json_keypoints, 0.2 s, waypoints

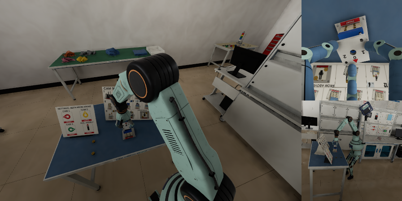R 481 78 134, 0 0 -100, 89 46 0, 53, tips 0 -35 146, 29 17 146, -29 18 146. Base. Camera 41 164 748, 61 -41 -68, -56 -83 0
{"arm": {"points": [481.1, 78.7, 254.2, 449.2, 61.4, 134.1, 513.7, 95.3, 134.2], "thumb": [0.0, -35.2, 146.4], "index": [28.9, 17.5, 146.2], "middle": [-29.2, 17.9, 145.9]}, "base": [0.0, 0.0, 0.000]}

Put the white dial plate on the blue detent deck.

{"arm": {"points": [481.2, 79.3, 254.3, 455.9, 65.6, 134.2, 507.4, 92.5, 134.3], "thumb": [0.0, -25.2, 143.9], "index": [17.2, 10.1, 142.2], "middle": [-17.7, 10.6, 142.1]}, "base": [0.4, -0.1, 0.000]}
